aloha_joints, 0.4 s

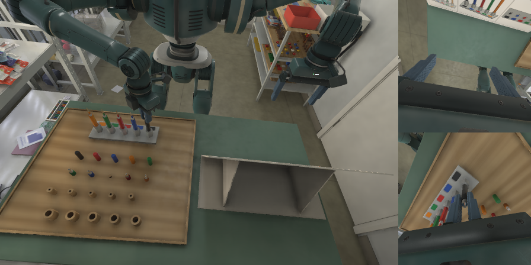R joints 101 24 -107 101 -82 76 112, 435 -67 925, -1 -1 -100, 62 79 -1, 13. L joints -18 117 18 107 114 -81 24, 393 396 1043, 0 0 -100, 0 -100 0, 110. Torso joints 381. Base. Camera 842 98 1420, -60 3 -80, -7 99 9
[-0.316, 2.049, 0.321, 1.874, 1.997, -1.411, 0.422, 1.00, 1.759, 0.426, -1.871, 1.756, -1.431, 1.333, 1.950, 0.11, 0.381, 0.000, 0.000, 0.000]

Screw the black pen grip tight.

[-0.317, 2.049, 0.321, 1.874, 1.997, -1.411, 0.422, 1.00, 1.759, 0.428, -1.871, 1.757, -1.432, 1.329, 2.003, 0.00, 0.381, 0.000, 0.000, 0.000]
